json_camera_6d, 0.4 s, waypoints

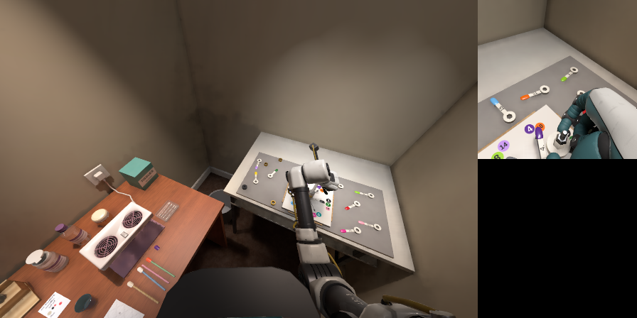R 355 97 711, -2 35 94, 100 1 2, 13, tips 17 26 107, 17 65 108, 7 44 67, -10 41 60, -21 41 54. Base. Camera 1516, 0 -70 -71
{"arm": {"position": [0.355, 0.097, 0.711], "rotation": [0.004, -0.936, 0.352, 1.000, 0.012, 0.021], "gripper": 0.013, "thumb": [0.017, 0.026, 0.107], "index": [0.017, 0.065, 0.108], "middle": [0.007, 0.044, 0.067], "ring": [-0.010, 0.041, 0.060], "little": [-0.021, 0.041, 0.054]}, "base": [0.000, 0.000, 0.000]}

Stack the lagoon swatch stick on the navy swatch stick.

{"arm": {"position": [0.355, 0.144, 0.759], "rotation": [0.003, -0.936, 0.351, 1.000, 0.012, 0.022], "gripper": 0.011, "thumb": [0.017, 0.028, 0.106], "index": [0.018, 0.062, 0.107], "middle": [0.007, 0.044, 0.067], "ring": [-0.010, 0.041, 0.060], "little": [-0.021, 0.040, 0.054]}, "base": [0.000, 0.000, -0.001]}
